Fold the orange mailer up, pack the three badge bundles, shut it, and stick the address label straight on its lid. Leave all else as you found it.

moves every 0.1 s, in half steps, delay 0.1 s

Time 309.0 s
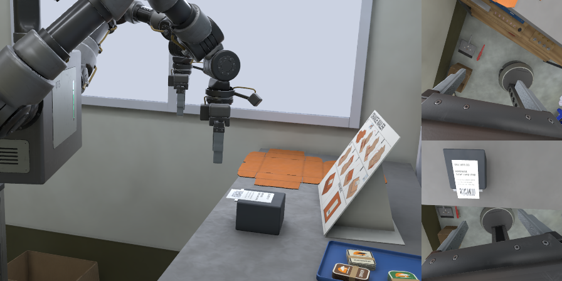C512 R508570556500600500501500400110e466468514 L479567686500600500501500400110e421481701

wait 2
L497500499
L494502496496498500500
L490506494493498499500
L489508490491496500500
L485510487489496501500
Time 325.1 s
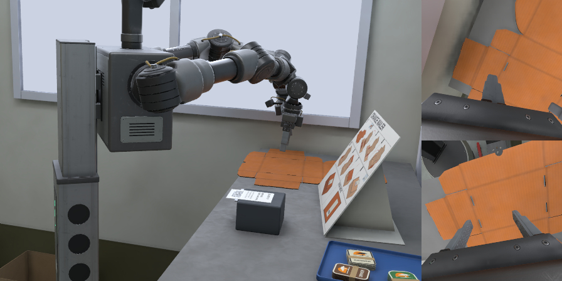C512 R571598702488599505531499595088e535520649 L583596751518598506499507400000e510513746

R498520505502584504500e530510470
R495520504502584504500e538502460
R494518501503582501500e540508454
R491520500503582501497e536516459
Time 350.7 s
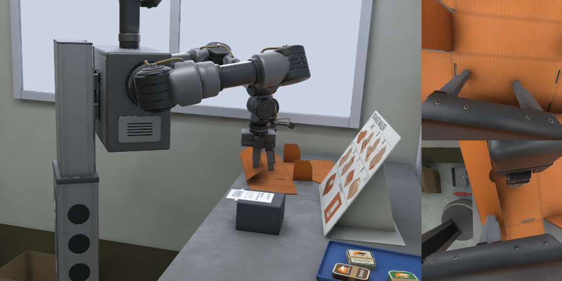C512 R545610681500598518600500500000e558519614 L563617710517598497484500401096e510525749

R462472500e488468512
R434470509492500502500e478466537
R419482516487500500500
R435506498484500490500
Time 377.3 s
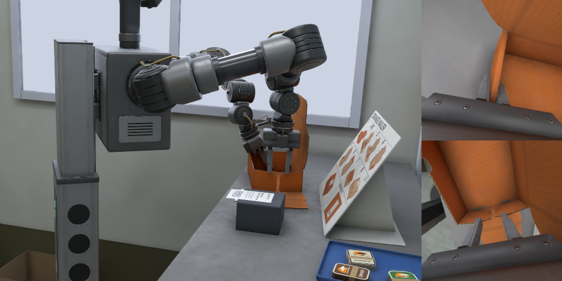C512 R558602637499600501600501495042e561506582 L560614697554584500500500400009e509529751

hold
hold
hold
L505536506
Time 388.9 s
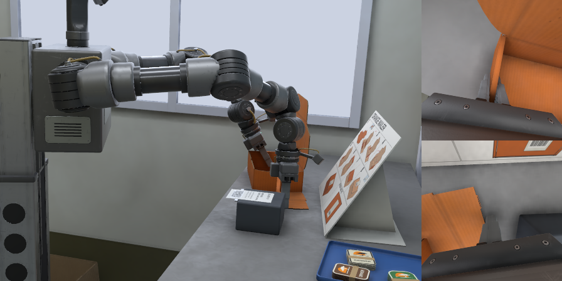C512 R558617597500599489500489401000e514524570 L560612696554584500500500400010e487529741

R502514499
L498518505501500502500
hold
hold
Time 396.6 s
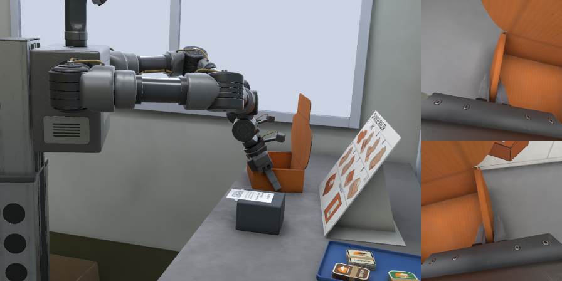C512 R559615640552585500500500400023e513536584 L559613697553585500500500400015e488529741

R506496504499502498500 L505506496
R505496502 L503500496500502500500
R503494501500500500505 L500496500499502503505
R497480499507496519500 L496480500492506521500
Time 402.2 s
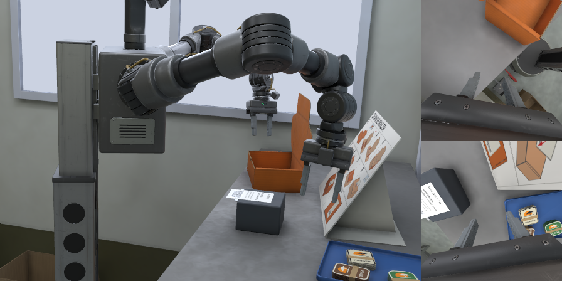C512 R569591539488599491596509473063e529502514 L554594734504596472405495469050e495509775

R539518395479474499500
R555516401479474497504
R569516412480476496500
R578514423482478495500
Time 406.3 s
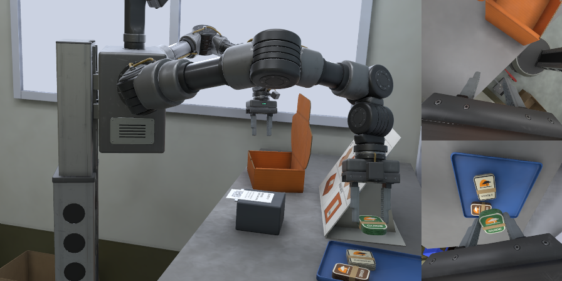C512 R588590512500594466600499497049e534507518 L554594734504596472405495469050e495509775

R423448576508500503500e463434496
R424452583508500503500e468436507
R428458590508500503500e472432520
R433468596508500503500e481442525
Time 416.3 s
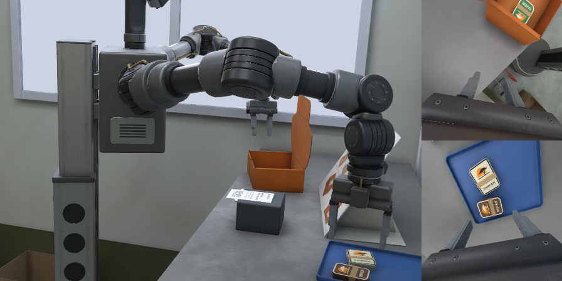C512 R580598498500600500591500458088e521513502 L554594734504596472405495469050e495509775

R502526499500498500500
R501550502500496500500e504536494
R499562503500496500500
R498558501500496500500
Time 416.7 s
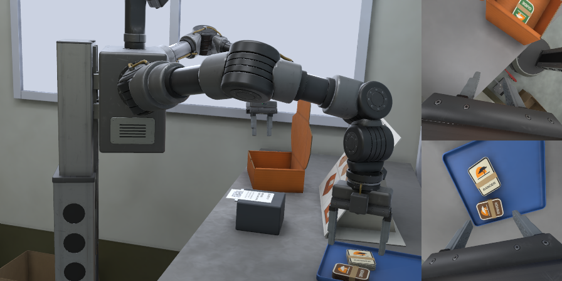C512 R580603498500600500591500459088e522516501 L554594734504596472405495469050e495509775

R498548501e502536495
R501538502e500528496
R500532500
R500526500
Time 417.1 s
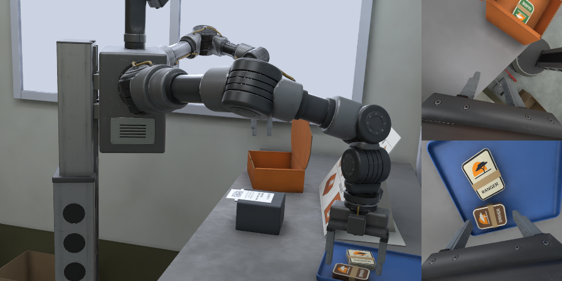C512 R580613499499600500592500461088e522523500 L554594734504596472405495469050e495509775

R500516500
hold
hold
R498498501500500500467
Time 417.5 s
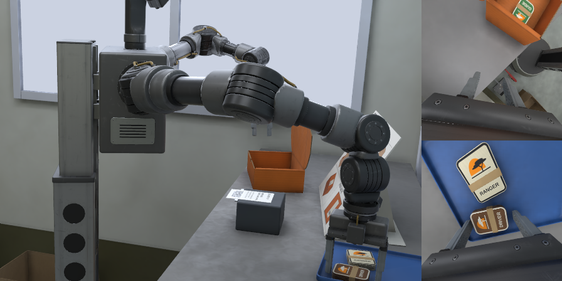C512 R580617499499600500592500461088e523525501 L554594734504596472405495469050e495509775

hold
R500500500
hold
hold
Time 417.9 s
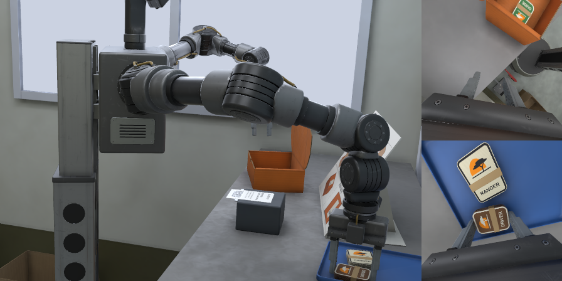C512 R580616499499600500592500461067e523525501 L554594734504596472405495469050e495509775

hold
hold
R500476500
R500452500
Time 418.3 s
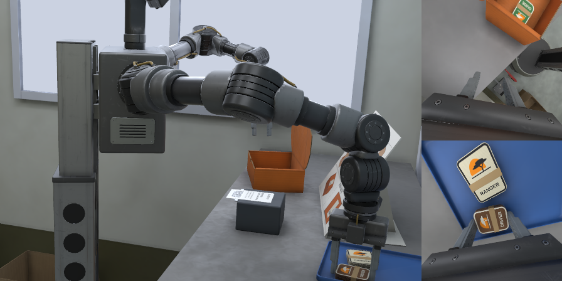C512 R580615499499600500592501461065e523524501 L554594734504596472405495469050e495509775

R500436500
R494438507500498500500
R476446538500496500500
R454454571500492500500
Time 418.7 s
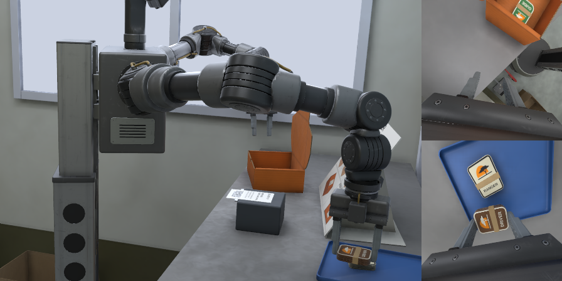C512 R578603501500600500592500462065e519519499 L554594734504596472405495469050e495509775

R439458591500490500500
R436458594501490502500e467476482
R439458595501490502500e480464494
R440458597501490502500e487462502
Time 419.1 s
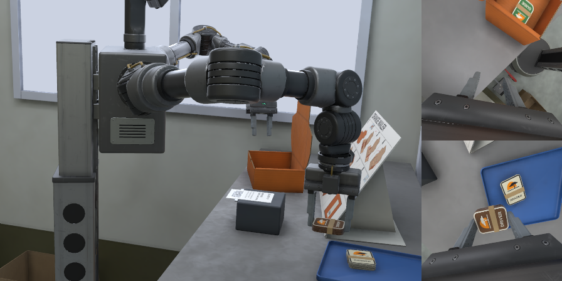C512 R566595520501600499595499468065e513514495 L554594734504596472405495469050e495509775

R438460598501490502500e493458508
R437460596501490502500e500458513
R437458596501490502500e506460517
R438458598503490501500e508448527
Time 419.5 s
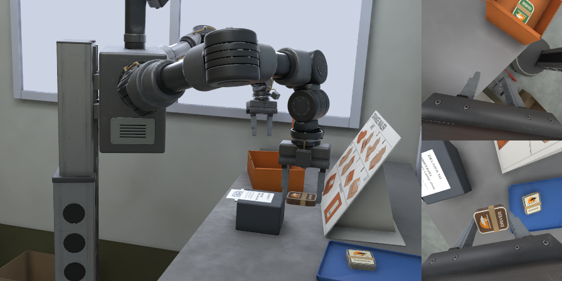C512 R554586539501600499597499475065e512506497 L554594734504596472405495469050e495509775

R438460598504490503500e512440534
R441460599502490504500e519438544
R446464601501490502500e528444553
R453470606501488502500e536444567
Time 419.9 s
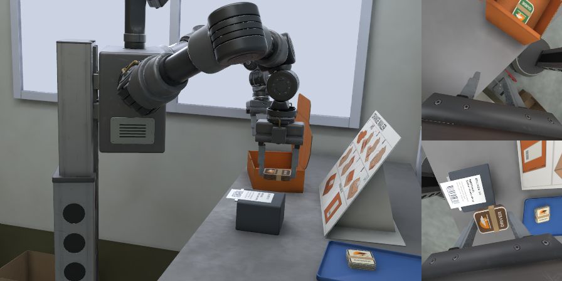C512 R542579558501600499598499481065e516494506 L554594734504596472405495469050e495509775

R466480609501488502500e547448580
R479492614501488502500e558456594
R498504616503490501500e568476601
R511514617503490501500e570492604
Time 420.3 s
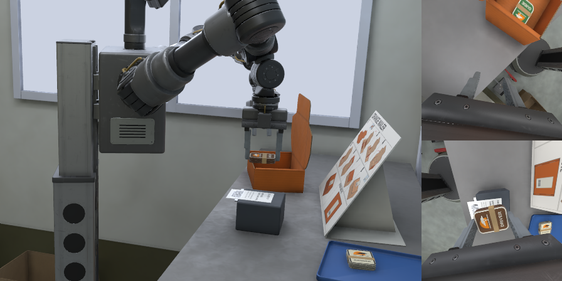C512 R538576580501600499599499489065e527485524 L554594734504596472405495469050e495509775

R521522614504492503500e567502608
R527526609503492501500
R532528609502490499500
R534530608502490499500
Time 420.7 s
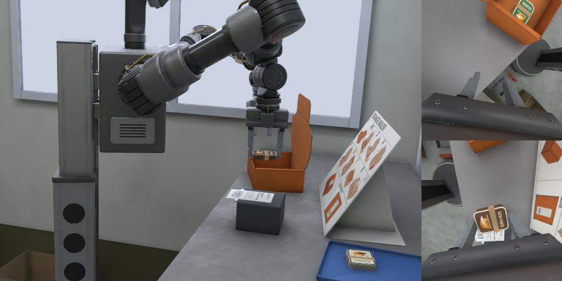C512 R542580599500600499600500494065e536486540 L554594734504596473405495469050e495508775

R533530606500492500500
R530528601502492499500
R520518566e515512564
R509508529
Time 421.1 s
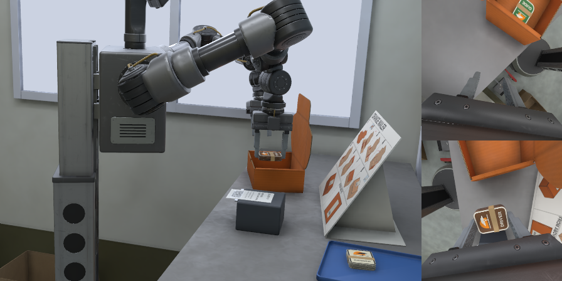C512 R549586620500600499600500501065e545490564 L555594734504596472405495469050e495509775

hold
hold
hold
R504504540
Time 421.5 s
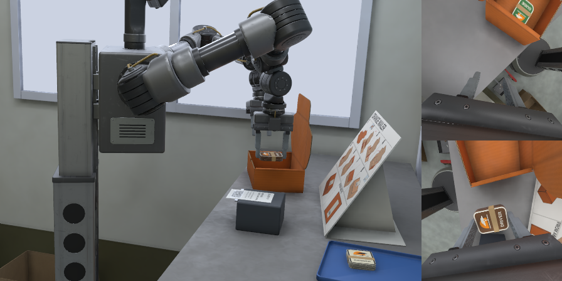C512 R549586620501600500600499501065e545490565 L554594734504596473405495469050e495509775

R507508576
R511510599
R511508599500500500500
R511508597e495512596
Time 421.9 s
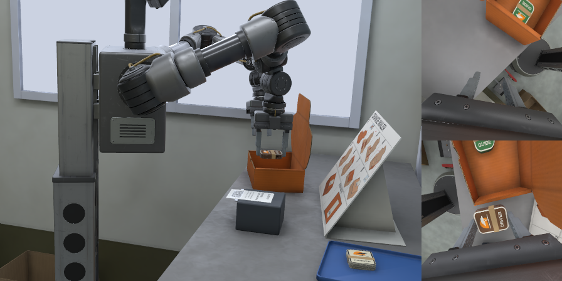C512 R551588638500600499600500501065e547493581 L554594734504596472405495469050e495509775

R511512592e490512591
R511528583
R512546572500498500500
R513568542
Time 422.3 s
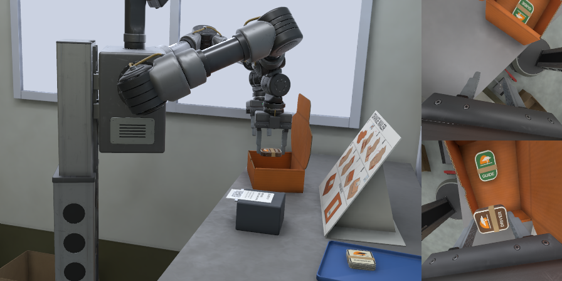C512 R553593655500600499600500501065e545498599 L554594734504596472405495469050e495509775

R513584518
R512592501
R508588498
R505562497e508540507
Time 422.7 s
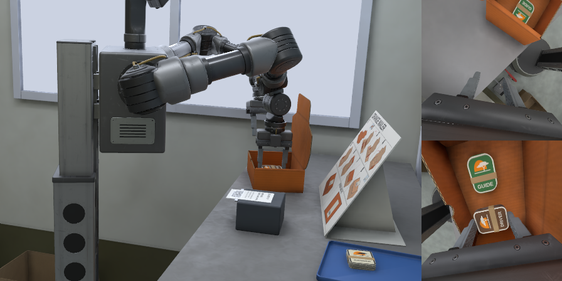C512 R556608657499600499600501502065e548508603 L554594734504596472405495469050e495509775

R502534499
R500514500
R497512499
R499508498
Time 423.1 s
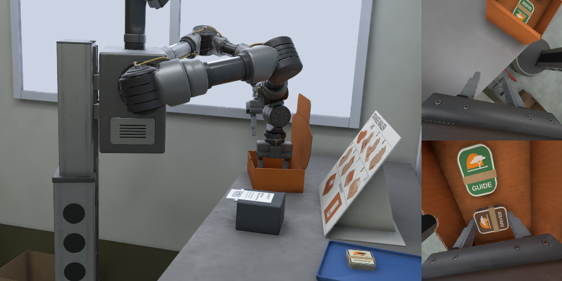C512 R556616657500600500600500502065e549514604 L554594734504596472405495469050e495509775

hold
hold
hold
hold
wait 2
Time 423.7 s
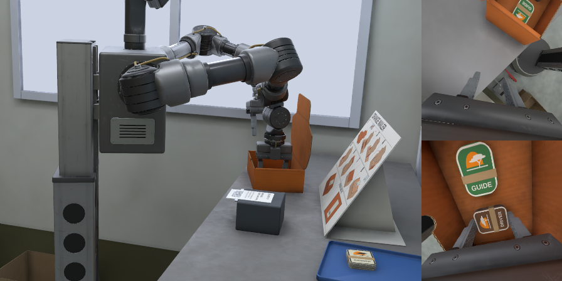C512 R556616657500600500600500502065e549515605 L554594734504596472405495469050e495509775

R499498498
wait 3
R500500500500500500515
hold
hold
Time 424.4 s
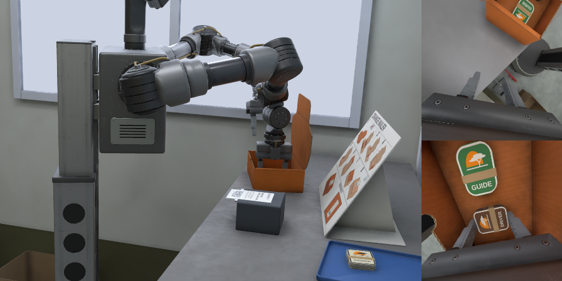C512 R556616657500600500600500502067e549515604 L554594734504596472405495469050e495509775

hold
hold
hold
R497480499
R496442500
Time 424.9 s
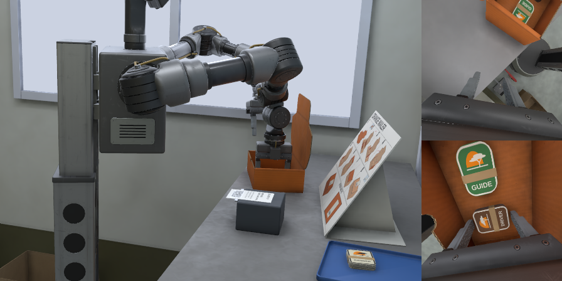C512 R556616657500600500600500502080e549515604 L554594734504596472405495469050e495509775

R493410499
R490400498e482426482
R488408484e484430472
R486422462500500500500e490438452
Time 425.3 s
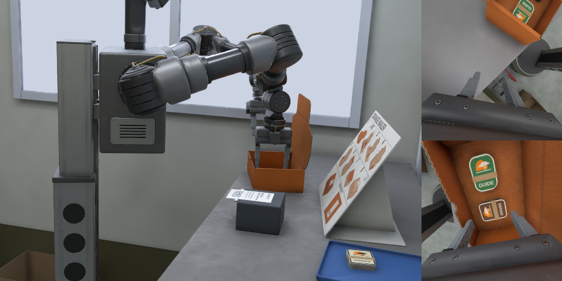C512 R554599657500600500600500502080e546501600 L554594734504596472405495469050e495509775

R489444434e500452429
R490468414e504468416
R489482403e505478409
R489488401e504484405
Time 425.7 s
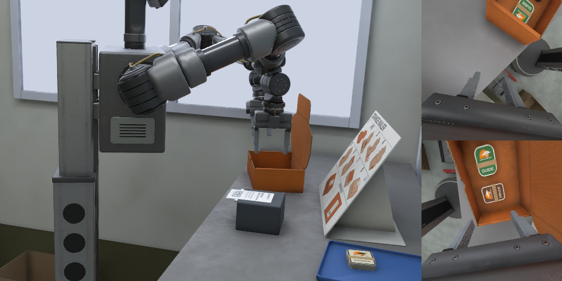C512 R552589646501600500600499502080e546494589 L554594734504596472405495469050e495509775

R489488401e499484405
R489488401e495486405
R478490402500512500500e488488406
R458494403500532500500e486492405
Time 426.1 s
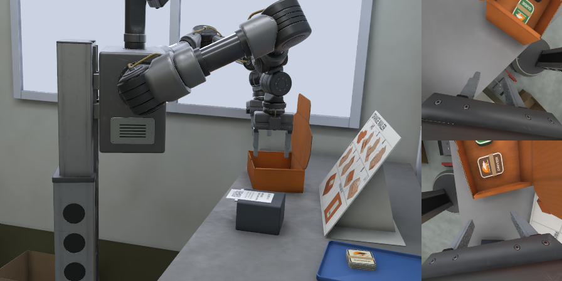C512 R550587623500600500600500501080e545490564 L554594734504596472405495469050e495509775

R446500401499548503503e482496407
R449500398499554503500
R468500391498556501505
R488500386498558501500
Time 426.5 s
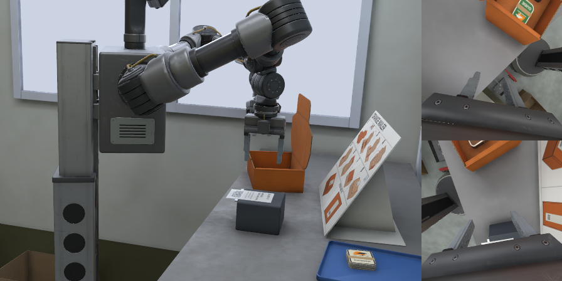C512 R540586603500600500595500469085e541490544 L554594734504596472405495469050e495509775

R509500385500558500500
R524500387500554500500e449518389
R533500389498552501500e447520397
R539500391498552501500e445524409
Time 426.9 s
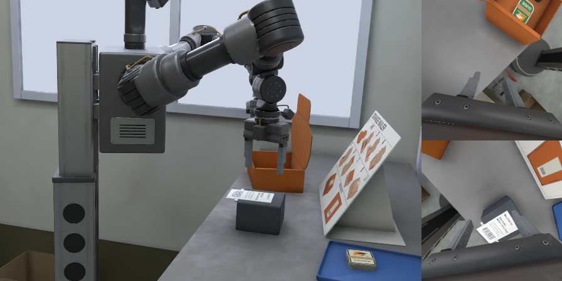C512 R542586580500600501576500435085e531494521 L554594734504596472405495469050e495509775

R542502393498550501504e449530420
R547502394498548501500e452528432
R552506395500546500505
R556508403499544498500
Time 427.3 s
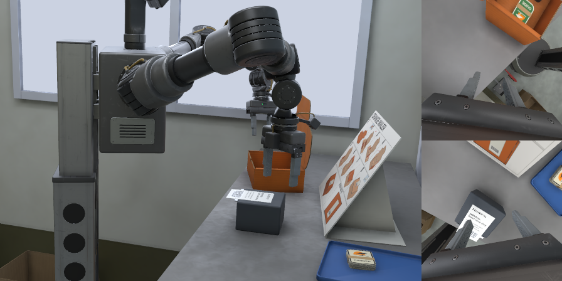C512 R551587558499600501549501413090e520501506 L554594734504596472405495469050e495509775

R563512408497542499500
R569516412497538499500
R573520416497534499500e505514497
R576522422497532499503
